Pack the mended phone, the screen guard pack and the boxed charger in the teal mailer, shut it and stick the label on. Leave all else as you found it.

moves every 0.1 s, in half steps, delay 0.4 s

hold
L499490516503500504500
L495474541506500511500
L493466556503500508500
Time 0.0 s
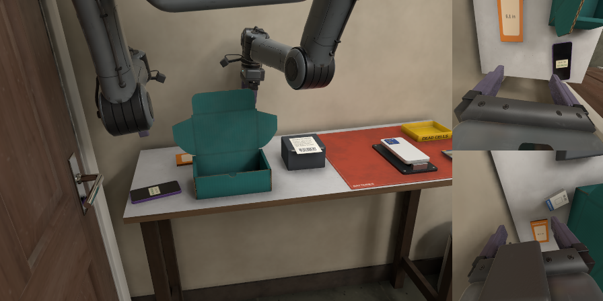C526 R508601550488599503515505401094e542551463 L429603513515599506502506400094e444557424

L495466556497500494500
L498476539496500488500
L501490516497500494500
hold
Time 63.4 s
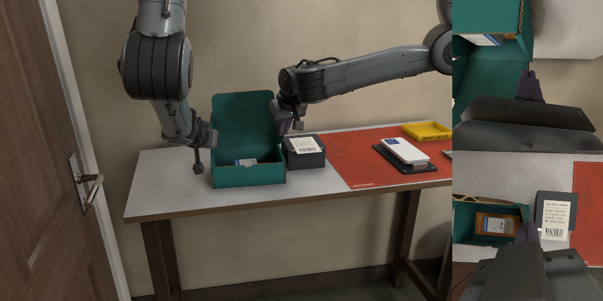C526 R530608503493584553598495521006e608541439 L478613500508553584401495512002e475529382

R492514487520522509500 L507514495521480493500
R498518486527510506500 L505516493528490497500
R500520486531500501500 L499518492531500501500
R504520485530494499500 L497520492529506505500
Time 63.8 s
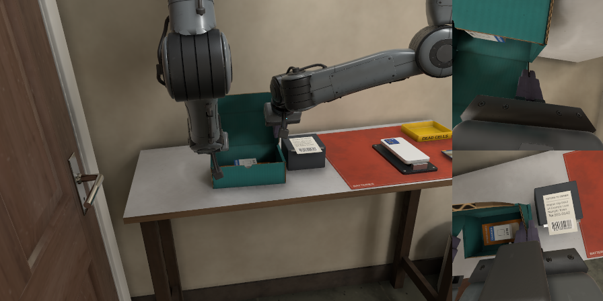C526 R528610502498579561600500503006e600541436 L480615499495545589400501493002e488529383

R504518489526492498500 L495516495525506506500
R503512495516494497500 L497510496515504504500
hold
hold
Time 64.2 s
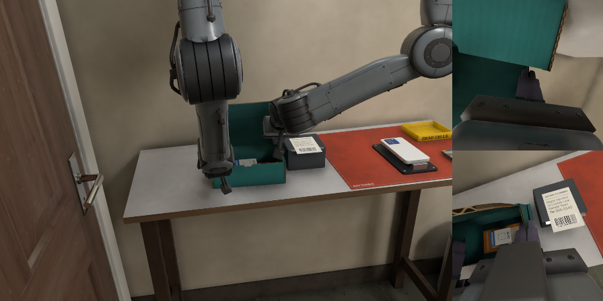C526 R528614499498564577600502501006e596540433 L480619497493524597400502492002e488533390

R500500500
hold
R500500500500500500522
hold
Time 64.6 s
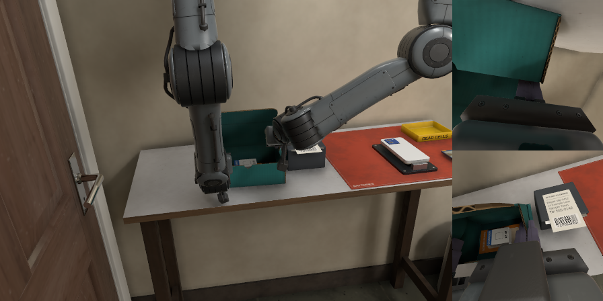C526 R529615498497559581600501503006e595540433 L480620497495518598400501495002e486535394

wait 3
R500500500
hold
hold
R501480471
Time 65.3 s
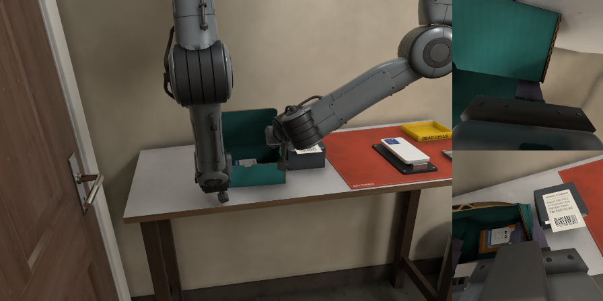C526 R529615498497559581600501504028e595540433 L480620497495518598400501495002e486535393

R501460443500500500538e516494451
R499456431497492496500e524490433
R494456438494482491500e530486432
R479448443490470485500e534486448 L500500500
R460438444485460482500
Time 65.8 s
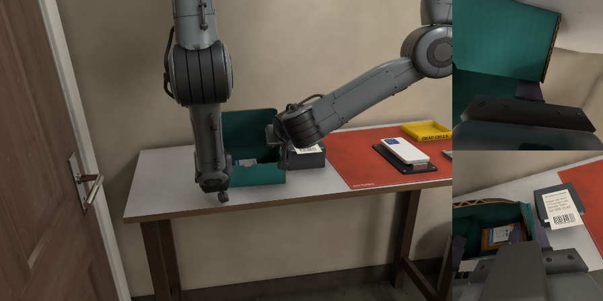C526 R529611492496559581600501504028e597540427 L480620497495518598400501495002e486535393

R445430450483452481500
R437426460483450483500
R435426484488448486500
R437428512492448487500
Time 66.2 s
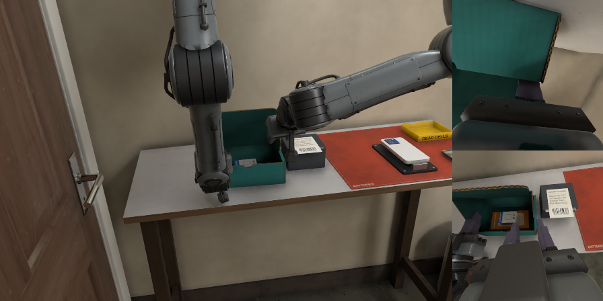C526 R524599478486566574596492525052e604537416 L480620497495518598400501494002e486535393

R444436542498446488500
R451446561504446489500e502518575
R463456573511446490500
R468464576515448493500
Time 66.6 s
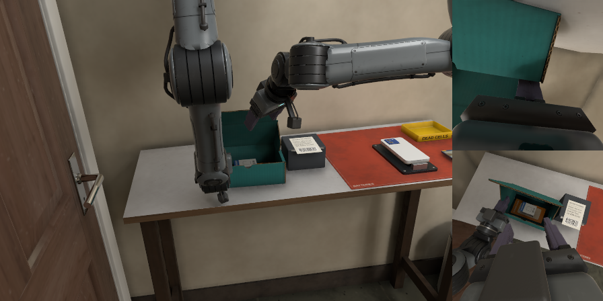C526 R510583474469576558578486561066e604538419 L480620497495518598400501494002e486535393

R477476573521450494500
R484488565523450494500
R489508557526452496500
R494528548526454496500
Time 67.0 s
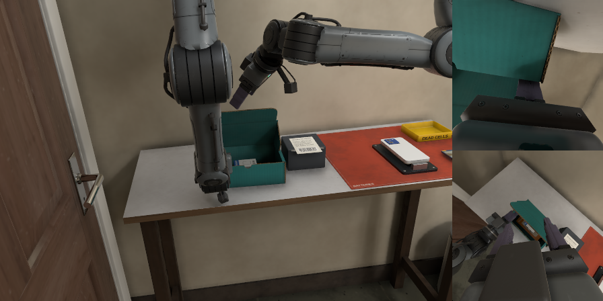C526 R501573489453575546546476586066e606541436 L480620497495518598400501494002e486535393

R498548537522458496500
R499554529516466499500
R500538514508482501500
R503516504
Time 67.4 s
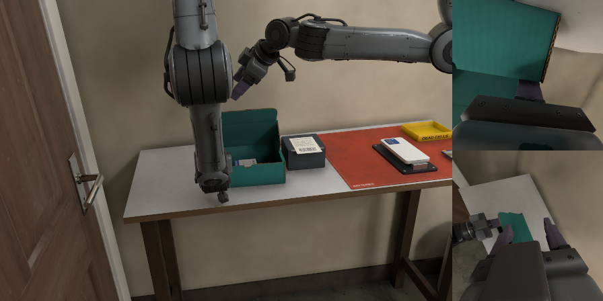C526 R498574502440569541511457590066e614541446 L480620497495518598400501494002e486535393

hold
hold
R501502480500498500500
R501504457
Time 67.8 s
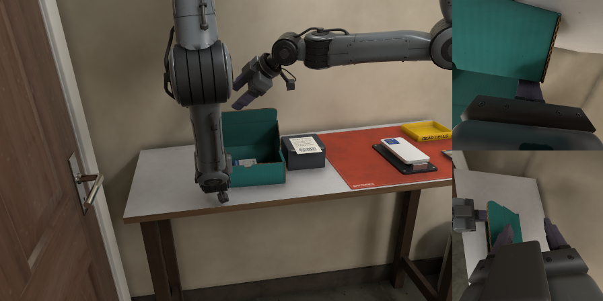C526 R498581506435566536497450586066e617540450 L480620497495518598400501494002e486535393

R502512451
R501520457
R502532465496500501500
R501540471490500500500
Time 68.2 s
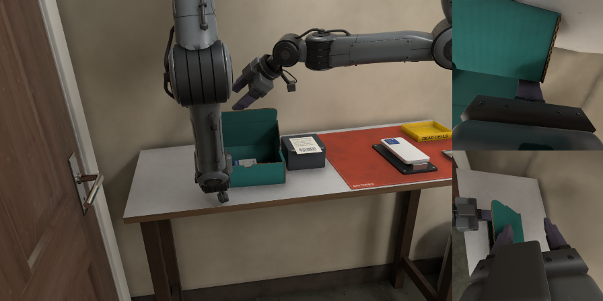C526 R498582501434566536496450586066e618540448 L480620497495518598400501494002e486535393

R501544484477498498500
R501544492467498497500
R500542498463498498500
R500538500463498496500
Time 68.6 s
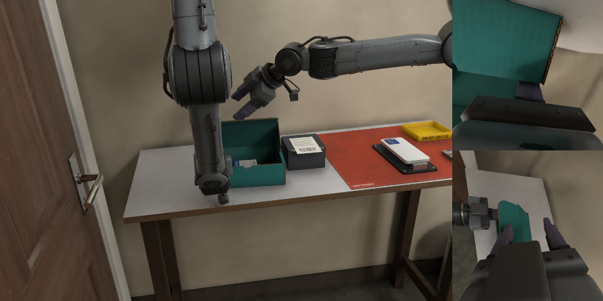C526 R498588494434567533497454589065e619540444 L480621496495516599400502495002e485535394

R501536506463500496500
R502536510461500496500
R504536512461500496500
R502532514463500498500
